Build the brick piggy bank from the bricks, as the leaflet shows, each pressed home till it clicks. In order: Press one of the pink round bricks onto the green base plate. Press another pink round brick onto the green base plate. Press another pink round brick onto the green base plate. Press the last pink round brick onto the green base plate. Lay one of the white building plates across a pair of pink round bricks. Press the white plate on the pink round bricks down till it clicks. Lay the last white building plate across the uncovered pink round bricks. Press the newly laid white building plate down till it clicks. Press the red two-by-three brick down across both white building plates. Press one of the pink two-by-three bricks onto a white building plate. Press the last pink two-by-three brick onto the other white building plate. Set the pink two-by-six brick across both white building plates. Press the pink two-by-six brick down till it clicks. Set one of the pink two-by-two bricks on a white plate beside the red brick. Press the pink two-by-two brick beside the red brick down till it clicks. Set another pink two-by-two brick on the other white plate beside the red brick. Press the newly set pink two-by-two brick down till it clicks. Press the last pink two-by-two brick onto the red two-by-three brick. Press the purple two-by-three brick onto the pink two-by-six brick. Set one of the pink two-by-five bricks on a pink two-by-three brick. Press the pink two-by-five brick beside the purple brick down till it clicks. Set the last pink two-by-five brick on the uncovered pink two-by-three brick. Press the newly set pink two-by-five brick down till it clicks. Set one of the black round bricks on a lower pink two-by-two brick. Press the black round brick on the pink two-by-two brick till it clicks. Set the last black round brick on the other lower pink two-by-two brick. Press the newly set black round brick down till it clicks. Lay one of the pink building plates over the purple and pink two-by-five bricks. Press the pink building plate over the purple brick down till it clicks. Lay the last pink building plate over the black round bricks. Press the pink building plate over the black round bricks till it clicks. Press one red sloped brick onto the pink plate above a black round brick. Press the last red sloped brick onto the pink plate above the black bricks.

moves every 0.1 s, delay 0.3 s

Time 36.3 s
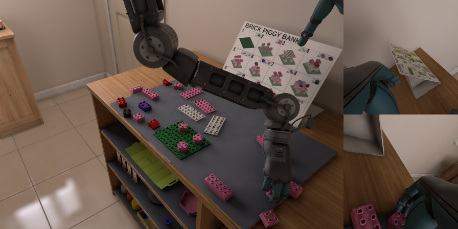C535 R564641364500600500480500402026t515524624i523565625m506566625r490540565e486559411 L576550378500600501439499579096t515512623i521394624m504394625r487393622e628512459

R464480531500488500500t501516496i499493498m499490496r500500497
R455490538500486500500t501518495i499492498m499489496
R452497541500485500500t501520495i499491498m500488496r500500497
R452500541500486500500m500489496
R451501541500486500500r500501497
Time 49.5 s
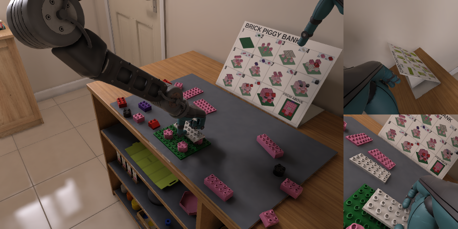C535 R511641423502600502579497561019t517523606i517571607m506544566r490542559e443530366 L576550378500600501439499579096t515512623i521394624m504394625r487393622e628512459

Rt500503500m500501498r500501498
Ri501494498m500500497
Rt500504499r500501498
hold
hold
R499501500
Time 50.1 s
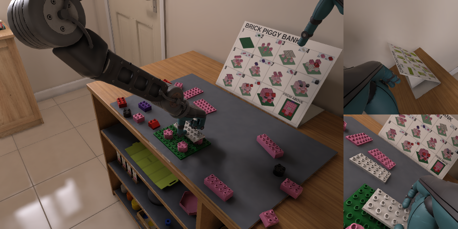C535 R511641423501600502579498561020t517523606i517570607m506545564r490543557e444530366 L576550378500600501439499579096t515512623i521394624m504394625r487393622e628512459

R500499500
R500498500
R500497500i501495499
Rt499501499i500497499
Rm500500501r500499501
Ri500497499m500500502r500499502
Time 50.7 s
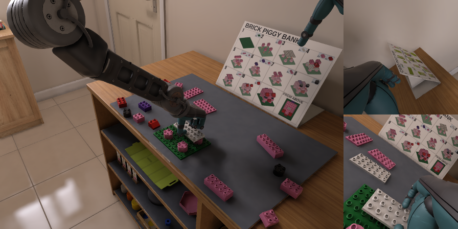C535 R511640423501600502579498561020t517523606i517570607m506545563r490543556e444529366 L576550378500600501439499579096t515512623i521394624m504394625r487393622e628512459

Rm500500503
Rr500500502
R499501500
R499502501500500501500
hold
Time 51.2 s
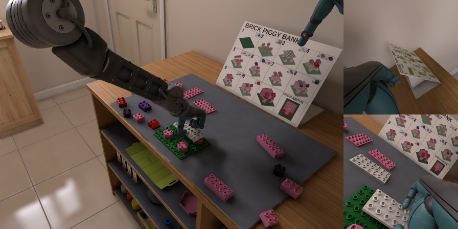C535 R511640423501600502579498561020t516523606i517570607m506544566r490542558e444529366 L576550378500600501439499579096t515512623i521394624m504394625r487393622e628512459

hold
R500502500
R500503500
R500503501
hold
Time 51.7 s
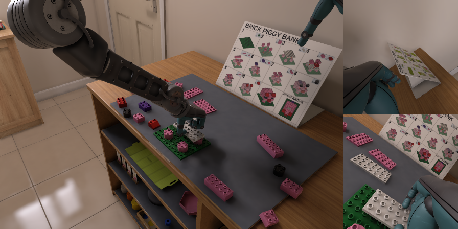C535 R511641423500600502579499561020t516523606i517570607m506545566r490542559e444530366 L576550378500600501439499579096t515512623i521394624m504394625r487393622e628512459

Rt500502499
Rt500503499i501496499m500500498r500500499
Rt500504499i501495499r500500498
Rm500500498r500501498
Rt500505499i501494499m500500498r500501498
hold
Rt500504499i501496499
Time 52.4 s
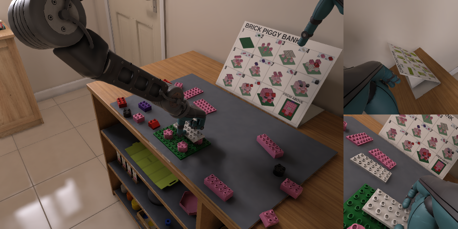C535 R511641423500600502579499561020t517523606i517570607m506545564r490542557e444530366 L576550378500600501439499579096t515512623i521394624m504394625r487393622e628512459

R499501500t500501500i500499500m500500501
R499499500t500499500i500501500r500500501
R499496500t500496500i500503500
R500492500t499494500i500506499
R500486500t498490508i498514512m500499505r500498504
R500482500t499487515i498518518m500499507r500499505
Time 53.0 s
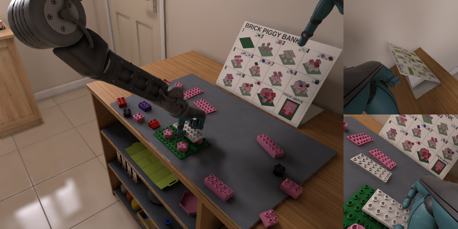C535 R511640423500600502579499561022t517521606i517571607m506545564r490543557e444529365 L576550378500600501439499579096t515512623i521394624m504394625r487393622e628512459

R504483504500501499500t498486515m500499507r500499505
R508488508t502491509m500500505r500499505
R515493517501501498500t500496503m500500503
R521498521502501496500r500499503
R518502520502501496500m500500501
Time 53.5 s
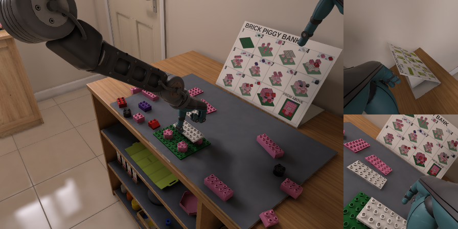C535 R513632425501600502580498560049t515503623i515592625m506543572r490541563e441527365 L576550378500600501439499579096t515512623i521394624m504394625r487393622e628512459

R512504513501501498500t500499500
R506503506500501499500
hold
hold
R500501499
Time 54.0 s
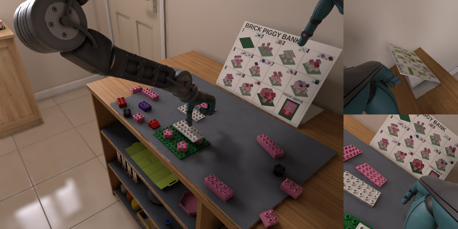C535 R521633433505600504581493559050t515502624i515591625m506543574r490540566e443534370 L576550378500600501439499579096t515512623i521394624m504394625r487393622e628512459

R500505500
R500510500
R500512500
R500512500
R499514499
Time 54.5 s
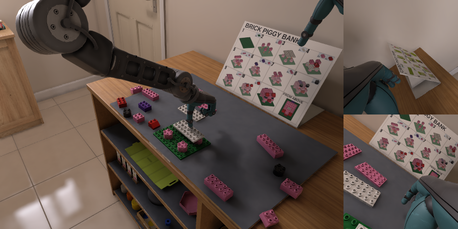C535 R521635433506600504581493559050t515502624i515591625m506543574r490540566e444535370 L576550378500600501439499579096t515512623i521394624m504394625r487393622e628512459

R498515499
Rt500502501
hold
hold
Rt500503501
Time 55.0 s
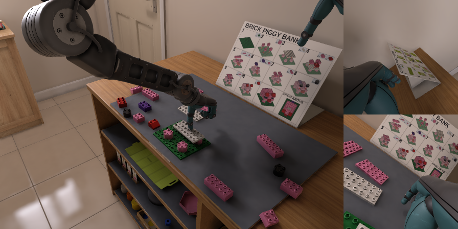C535 R521637434504600503581496559052t515500624i515591625m506543574r490540566e445536371 L576550378500600501439499579096t515512623i521394624m504394625r487393622e628512459

hold
Rt500504502
R498511498t501505500i500496497
R498502498t502511494i501487483
R499493499t502515485i501488483
R502487502t501512484i501495490
R501486503t499502492i500498497
R497491512t499500499i500500499
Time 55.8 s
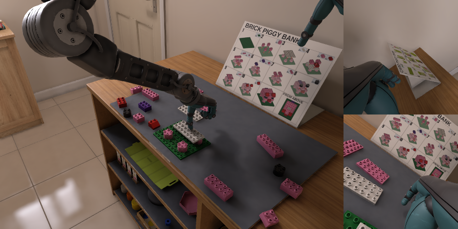C535 R520637433503600502581497559044t515504623i515583619m506543574r490540566e445536371 L576550378500600501439499579096t515512623i521394624m504394625r487393622e628512459

R494495526500499501500t499502500i500497498m500500499r500500499
R492498540499498501500t500503498i500499500m500501500r501500500
R492501547499498501500t500505497i500497499m500500499r500500499e499520523
R491508545499498502500t500499500i500499500m500500501r500500501
R494516536499498502500t500502499i500498500m500500499r500500499
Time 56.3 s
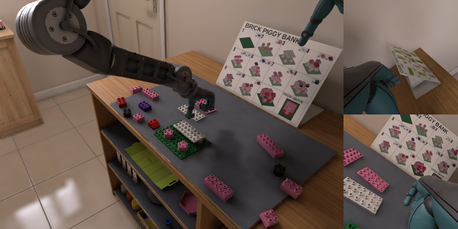C535 R519632441504600503580495560029t515516609i516576607m506543574r490540566e441538375 L576550378500600501439499579096t515512623i521394624m504394625r487393622e628512459

R496520522t501499499i500502500m500500501r500500501
R498520509499499500500i500502500
R499513502
hold
hold
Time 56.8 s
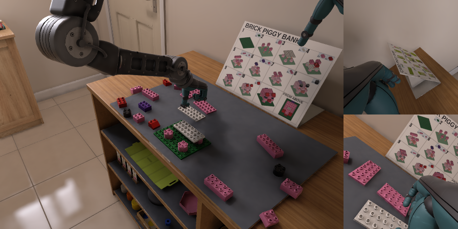C535 R515639460502600502578498562026t516518607i516575607m506544574r490540566e443547386 L576550378500600501439499579096t515512623i521394624m504394625r487393622e628512459

R500500499
hold
hold
R500507500500500501500t500501500i500499500
R501514500t500504500i500497500m500500499r500500498
R501516500500501500500t500501500i500499500m501500500r500500499
